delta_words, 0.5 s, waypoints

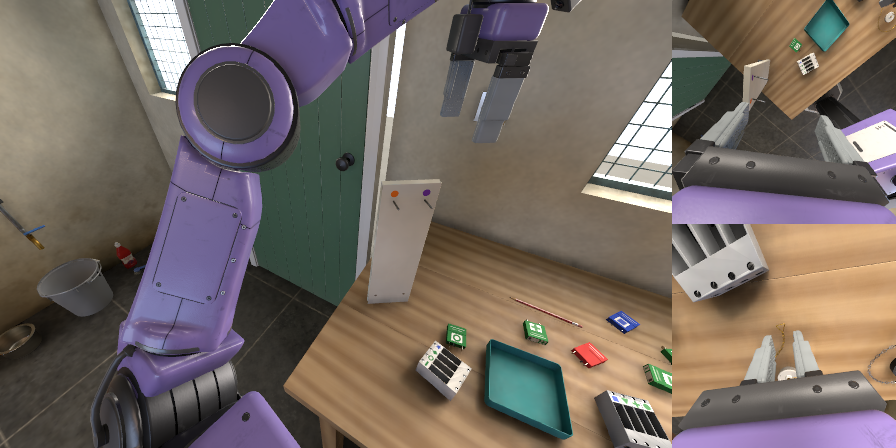R 576 641 31, 0 100 0, 88 0 -47, 28. L 182 119 378, 0 100 0, 8 0 -100, 94. Base. Camera 670, 0 63 78, 100 0 0

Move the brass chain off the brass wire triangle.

R left 3 down 13 near 1 cw 3 L right 0 B500500500
